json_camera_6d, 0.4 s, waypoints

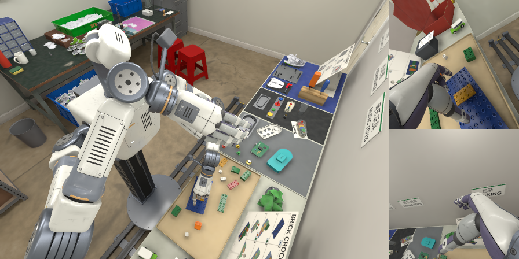R 73 -35 456, 61 2 79, 66 55 -52, 96, tips 15 -12 123, 21 106 124, 4 106 125, -13 107 122, -28 104 102. L 23 331 1016, 0 64 77, 39 -71 59, 70, tips 16 11 123, 15 -105 124, 6 -44 73, -10 -41 62, -22 -40 56. Base. Camera 1052, 0 -64 -77
{"right": {"position": [0.073, -0.035, 0.456], "rotation": [0.442, -0.838, -0.321, 0.660, 0.546, -0.516], "gripper": 0.096, "thumb": [0.015, -0.012, 0.123], "index": [0.021, 0.106, 0.124], "middle": [0.004, 0.106, 0.125], "ring": [-0.013, 0.107, 0.122], "little": [-0.028, 0.104, 0.102]}, "left": {"position": [0.023, 0.331, 1.016], "rotation": [-0.922, -0.300, 0.245, 0.387, -0.709, 0.589], "gripper": 0.070, "thumb": [0.016, 0.011, 0.123], "index": [0.015, -0.105, 0.124], "middle": [0.006, -0.044, 0.073], "ring": [-0.010, -0.041, 0.062], "little": [-0.022, -0.040, 0.056]}, "base": [0.000, 0.000, 0.000]}

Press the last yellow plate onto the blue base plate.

{"right": {"position": [0.073, -0.035, 0.457], "rotation": [0.442, -0.838, -0.321, 0.660, 0.546, -0.516], "gripper": 0.096, "thumb": [0.015, -0.012, 0.123], "index": [0.021, 0.106, 0.124], "middle": [0.004, 0.106, 0.125], "ring": [-0.013, 0.107, 0.122], "little": [-0.028, 0.104, 0.102]}, "left": {"position": [0.028, 0.320, 1.015], "rotation": [-0.937, -0.272, 0.221, 0.351, -0.720, 0.599], "gripper": 0.052, "thumb": [0.015, -0.002, 0.124], "index": [0.015, -0.088, 0.125], "middle": [0.006, -0.044, 0.074], "ring": [-0.010, -0.040, 0.066], "little": [-0.021, -0.039, 0.058]}, "base": [0.000, 0.000, 0.000]}
